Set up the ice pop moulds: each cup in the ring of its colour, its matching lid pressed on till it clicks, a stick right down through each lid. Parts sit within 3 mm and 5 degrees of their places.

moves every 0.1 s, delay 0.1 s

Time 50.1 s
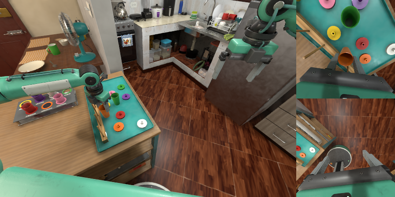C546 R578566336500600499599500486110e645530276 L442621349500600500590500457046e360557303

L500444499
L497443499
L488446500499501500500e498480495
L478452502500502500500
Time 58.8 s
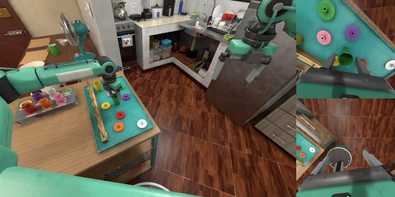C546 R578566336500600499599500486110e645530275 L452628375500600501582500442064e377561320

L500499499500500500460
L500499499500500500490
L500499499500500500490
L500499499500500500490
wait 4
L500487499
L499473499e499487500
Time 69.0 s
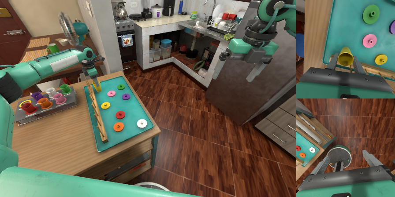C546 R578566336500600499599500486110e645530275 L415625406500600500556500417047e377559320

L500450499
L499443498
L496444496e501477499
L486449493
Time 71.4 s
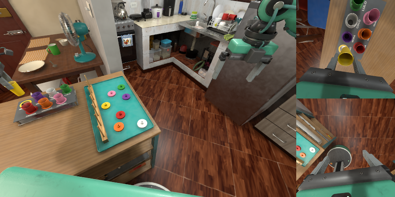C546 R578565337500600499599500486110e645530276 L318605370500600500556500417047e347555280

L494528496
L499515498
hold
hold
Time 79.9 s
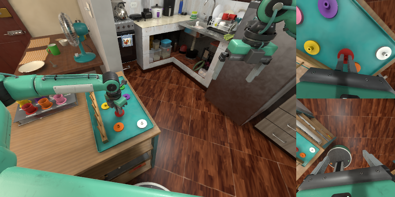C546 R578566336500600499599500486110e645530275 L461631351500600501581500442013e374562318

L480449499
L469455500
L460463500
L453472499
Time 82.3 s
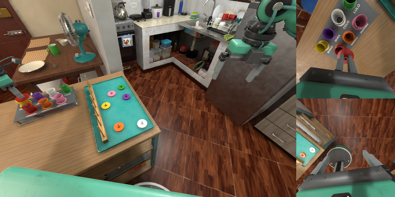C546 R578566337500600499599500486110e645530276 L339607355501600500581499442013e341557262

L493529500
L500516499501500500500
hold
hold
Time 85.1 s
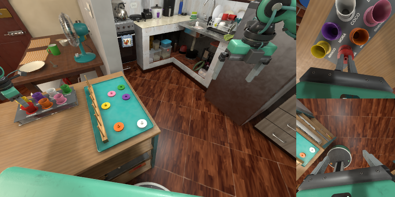C546 R578566337500600499599500486110e645530276 L334623356500600500581500442013e341558263

L501484498
L501482498
L501485498
L501489499
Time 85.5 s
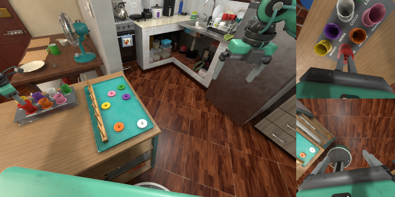C546 R578565337500600499599500486110e645530276 L334617356500600500581500442013e341558262

L501494499
hold
L501498499
hold
L501500499
L500508500
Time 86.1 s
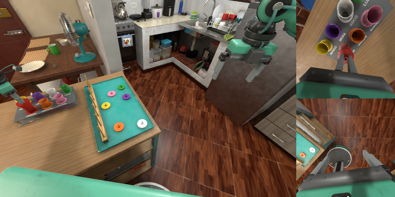C546 R578566337500600499599500486110e645530276 L334616356500600500581500442013e341557262

L500516500
L500516500
L501512499500500500517
L501505499
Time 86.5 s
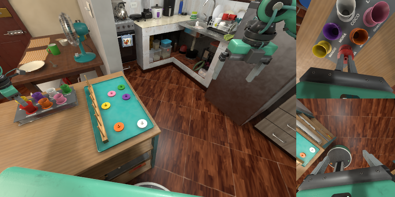C546 R578566337500600499599500486110e645530276 L334622356501600500581499442016e342558263

hold
hold
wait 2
L501488499
L503476498
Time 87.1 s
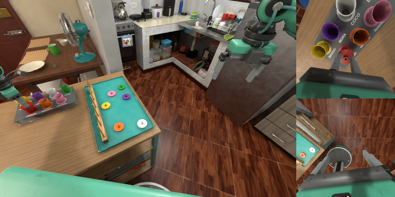C546 R578566337500600499599500486110e645530276 L334623356501600500581500442030e342558263

L515466496500499500500
L528463494500498501500
L541469492500497501500
L548478490500496500500
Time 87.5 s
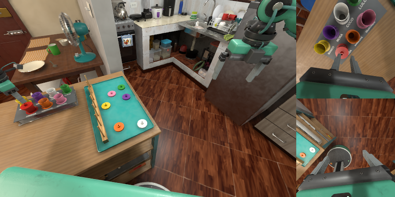C546 R578566337500600499599500486110e645530276 L340611355500600500582500443030e341557261

L552486490500496500500
L553490490500496500500
L554494489499496499500
L555496489499496499500
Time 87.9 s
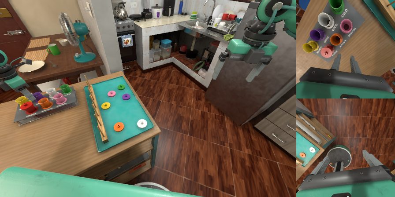C546 R578566337500600499599500486110e645530276 L360604351499600501585501448030e341557259

L555497490500496499500
L555497490500496500500
L554498490500495500500
L555498490500496499500
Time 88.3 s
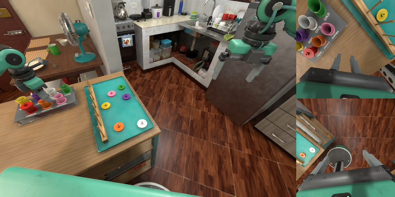C546 R578566337500600499599500486110e645530276 L386603346499600501589501454030e342557265

Re499499501 L555498489500496499500e506497524
L554498489500496500500
L553497490500496500500
L554498490500496499500
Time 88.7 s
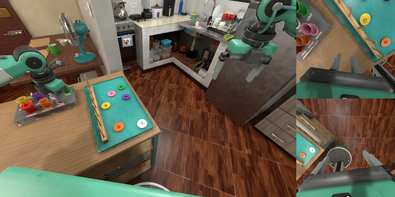C546 R578566337500600499599500486110e645529276 L406602342500600501591501459030e344556272

L554498490500496499500
L554498490500496500500e519496540
L554500489500496500500
L554501490500496500500
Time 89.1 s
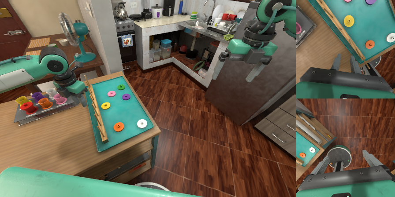C546 R578566337500600499599500486110e645529276 L428602338500600501593500464030e350556287

L553508490500496499500
L549516491500496499500
L543527491500497499500
L536536493500497500500e527512530
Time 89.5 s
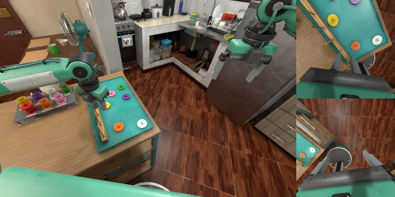C546 R578566337500600499599500486110e645529275 L450606334500600500595500470030e361556305

L526544495
L516548497
L507542498
L501530498501500499500
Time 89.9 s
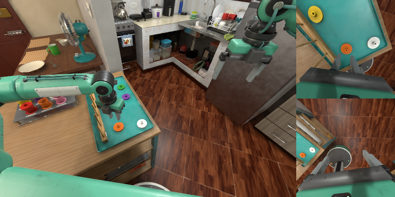C546 R578565336500600499599500486110e645529275 L462623331499600500596501473030e370563314

L499515499
hold
hold
L500499499
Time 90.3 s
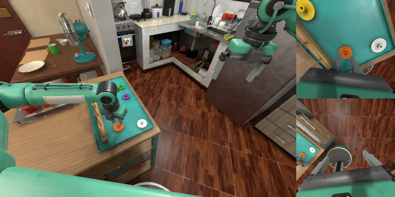C546 R578565337500600499599500486110e645529275 L462632331500600500596500473030e371567314

hold
hold
L499500499
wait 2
L499499499
hold
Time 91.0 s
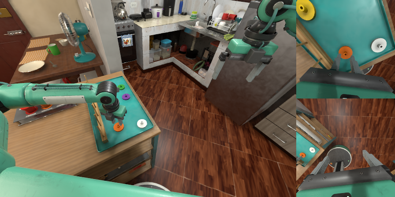C546 R578565337500600499599500486110e645529275 L462632331500600500596500473030e371567314

hold
L500508498
L500516498
L500521498
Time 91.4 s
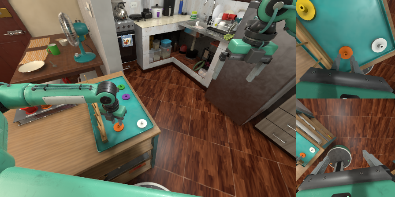C546 R578565337500600499599500486110e645529275 L462634331500600500596500473030e371569314

L500519499
L500512499
hold
L500501499500499500470
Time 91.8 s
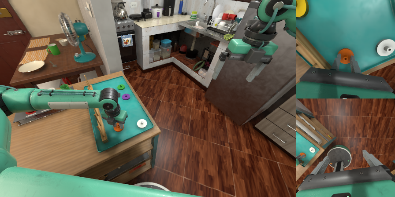C546 R578565337500600499599500486110e645529275 L462640331500600500596500473030e371572314

hold
hold
hold
hold
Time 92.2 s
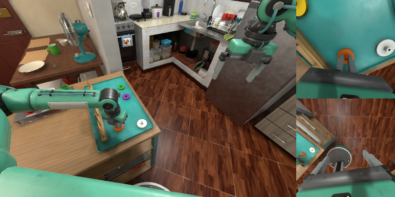C546 R578565337500600499599500486110e645529276 L462640331501600500596499474014e371572314

hold
L499489500e501492502
L499474500e499484502
L499457499
L497447499
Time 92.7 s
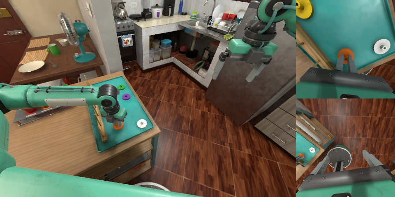C546 R578566337500600499599500486110e645529275 L462633331500600500597500474014e371568314

L492444501
L485446503
L474451506
L464459509
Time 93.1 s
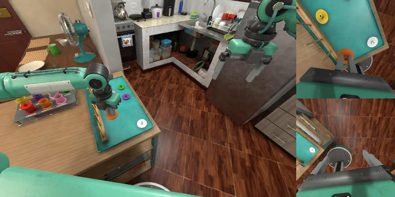C546 R578566336500600499599500486110e645529275 L455608333500600501596500474014e365557309

L455471511e473489467
L449482513e473493463
L446492514
L446498515
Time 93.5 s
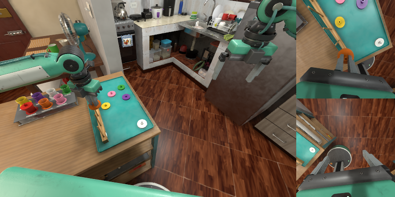C546 R578565337500600499599500486110e645529276 L435600339501600501597500474014e353554294

L446500515
L445501514500500500500
L445502514
L446502515
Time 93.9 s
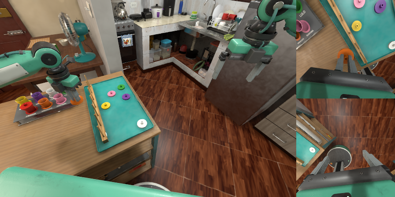C546 R578565337500600499599500486110e645529275 L412600346501600500596499474014e346556279

L446501515500500501500
L446500515
L446501515
L446501515
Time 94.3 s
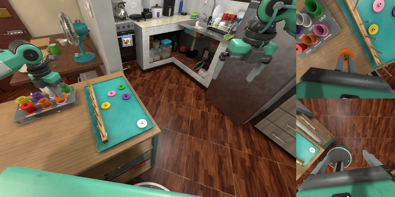C546 R578565337500600499599500486110e645529276 L389601353500600500596500474014e344557271

L446501515
L446501515
L447504515e500498501
L450509514e501498504
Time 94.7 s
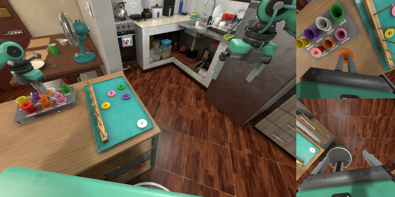C546 R578566337500600499599500486110e645529276 L365603360500600500596500474014e343557269

L457522512500500500500e501501506
L466535510e501505507
L481536507e501505506
L493529503e501503504
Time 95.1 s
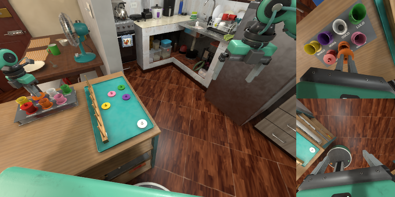C546 R578566337500600499599500486110e645530275 L351614364501600499596499474014e344558271

L500516500
L501505499
hold
hold
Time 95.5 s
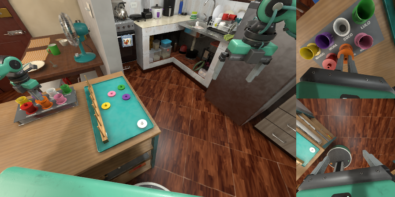C546 R578566337500600499599500486110e645530275 L350620365500600500596500474014e344558271

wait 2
L502498499
L503498500
hold
L501498499
hold
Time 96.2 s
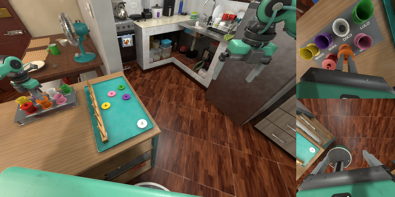C546 R578566337500600499599500486110e645530275 L350620365500600500596500474014e344558271

hold
L501500499
L501502499
L501503499
L501503499
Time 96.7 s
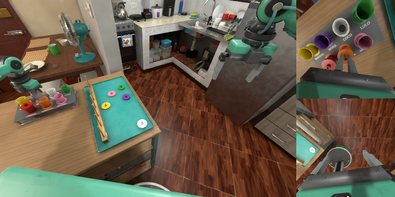C546 R578566337500600499599500486110e645530275 L350621365500600500596500474014e344558271

L501503499
L501503499
hold
hold
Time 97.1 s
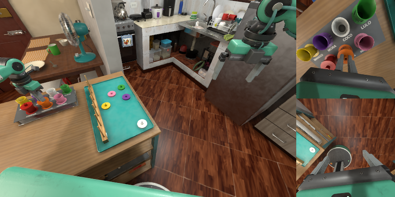C546 R578566337500600499599500486110e645530275 L350623365500600500596500474014e344559272

L500499499
hold
hold
L501502499
L501506499
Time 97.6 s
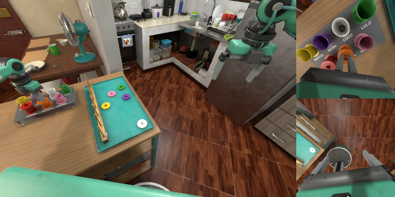C546 R578566337500600499599500486110e645530276 L350623365500600500596500474014e344559272

L501509499
L500510499
L500508499
L500504499
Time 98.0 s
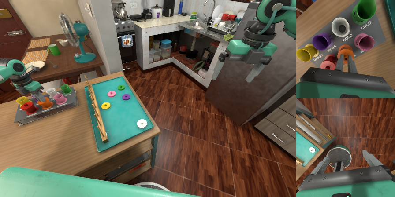C546 R578566337499600499599500486110e645530276 L350623366500600501597500474014e343559272

L500498499
L500490499
L501484498
L502482498
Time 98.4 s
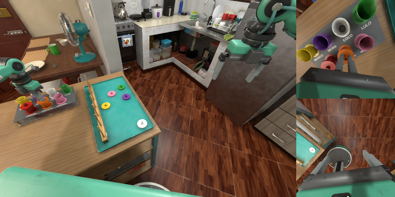C546 R578566337500600499599500486110e645529275 L350621365500600500596499474014e344558271

L501485499
L500489499
L500494499
hold
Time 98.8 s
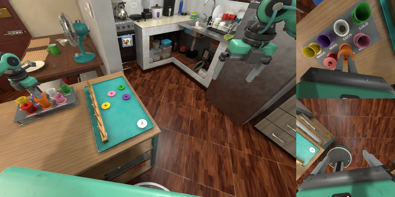C546 R578566337500600499599500486110e645530275 L350616365500600500596500474014e344558271

hold
L501507499
L501516499
L501517499
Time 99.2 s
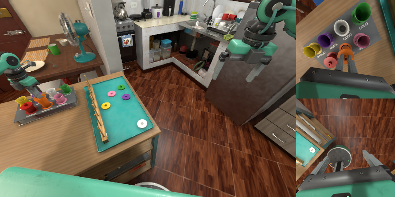C546 R578566337500600499599500486110e645530276 L350617365500600500596500474014e344558271

L501512499501500500516
L501506499
hold
hold
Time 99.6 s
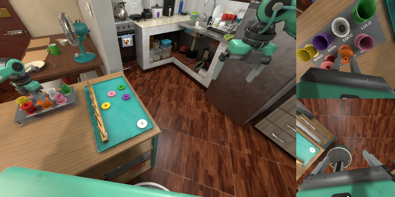C546 R578566337500600499599500486110e645530276 L350623365500600501596500474030e344559271

hold
hold
L501488498
L503476498
L515466496
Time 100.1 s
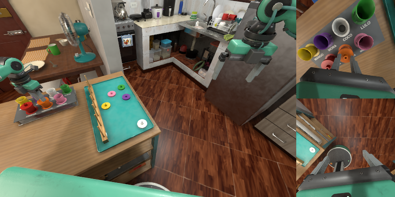C546 R578566337500600499599500486110e645530275 L351618365500600501596500474030e344558271

L529463493
L542469491
L549480490
L552488490
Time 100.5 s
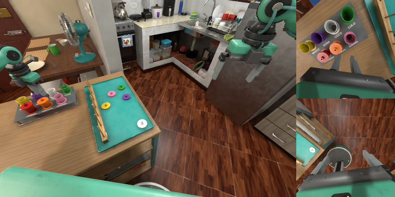C546 R578566337500600499599500486110e645530276 L364607362500600501596500474030e343557270

Re499500501 L554492490e503497511
L554495489499500500500e504497513
L555496489e505498516
L555499489
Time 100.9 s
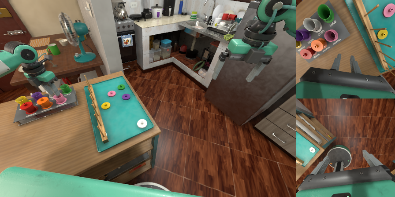C546 R578565337500600499599500486110e645529275 L389604357500600500596500474030e345556275

L554499489
L554499489
L555499489
L555500489500500500500
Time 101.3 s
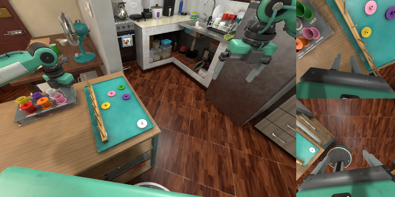C546 R578566337500600499599500486110e645529275 L411604352500600500597500474030e348557284

Re499499501 L554500489e516497532
L554499490e518496533
L554499489e521498535
Re499503503 L554499489e525499537
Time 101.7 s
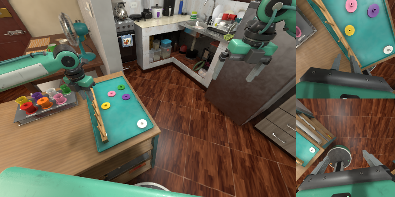C546 R578566337500600499599500486110e645529275 L434605348500600500597500474030e356556297

L554499489e527499537
L553499490e532500538
L553500489501501500500e536500538
L554500489e538498537
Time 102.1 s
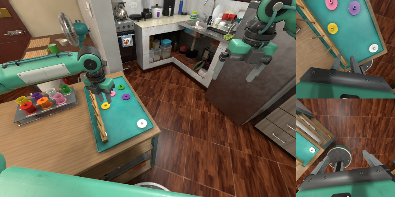C546 R578566337500600499599500486110e645530275 L454604344500600500597500474030e365555309

L553500489500500499503
L553505490
L552512490500500500500
L547522490
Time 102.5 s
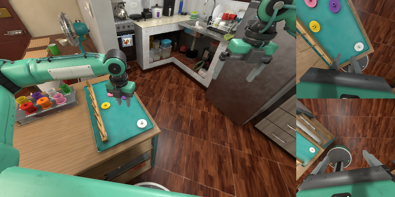C546 R578565336500600499599500486110e645529275 L479607339499600500596500473033e387556327

L540531491
L529541493e527521513
L519546496e518523507
L509540498e511520503
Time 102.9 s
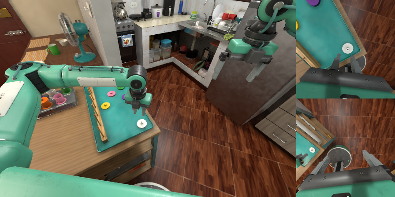C546 R578566336500600499599500486110e645530275 L493624336499600500596501473033e400564334

L503530498
L500516499
hold
hold
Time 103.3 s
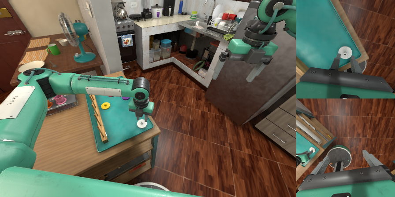C546 R578566336500600499599500486110e645530275 L494632336500600500596500473033e401568334

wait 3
L498500499
hold
L498499499
hold
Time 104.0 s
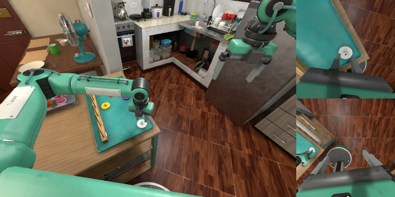C546 R578566336500600499599500486110e645530275 L494632336500600500596500473033e401568334

hold
R499499499 L499508499
L499517499
L499522499
